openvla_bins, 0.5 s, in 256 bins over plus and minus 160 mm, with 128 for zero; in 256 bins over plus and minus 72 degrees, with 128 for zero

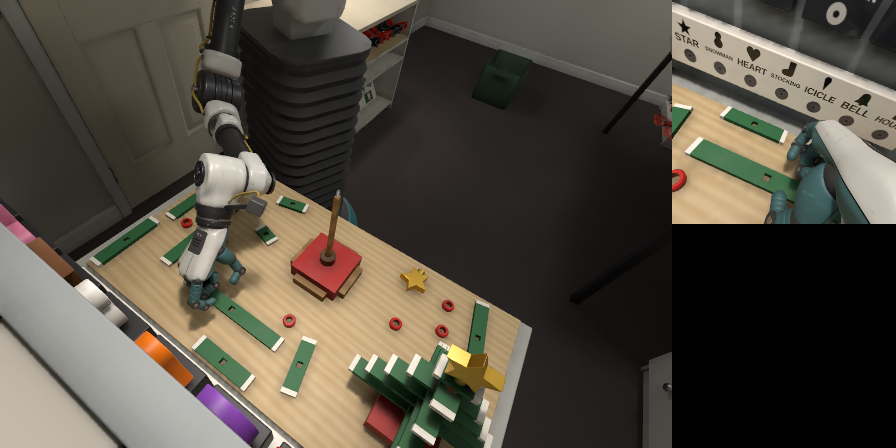R -209 133 621, 19 76 62, -54 61 -58, 24, tips 16 20 107, 16 74 107, 6 44 74, -10 40 66, -21 39 59. Base. Camera 637, 11 -63 -77

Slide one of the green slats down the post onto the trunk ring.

131 140 133 128 128 128 63 128 128 128 128 128 128 128 128 128 128 128 128 128 128 128 128 128 128
